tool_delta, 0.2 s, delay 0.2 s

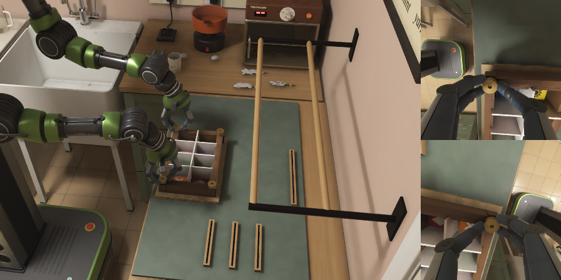R -137 1008 882, -4 100 -1, -98 -4 -20, 17, tips 0 -18 145, 12 17 146, -12 16 146. L -108 1008 1119, -4 100 1, 98 4 -18, 17, tips 0 18 145, 12 -17 146, -12 -16 146. Base. Camera 1091, 0 69 72, 100 -1 0

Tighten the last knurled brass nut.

R499501498500501484501t500499500i500501500m500501500 L500499498500499485501t500501500i500499500m500499500 B500500500
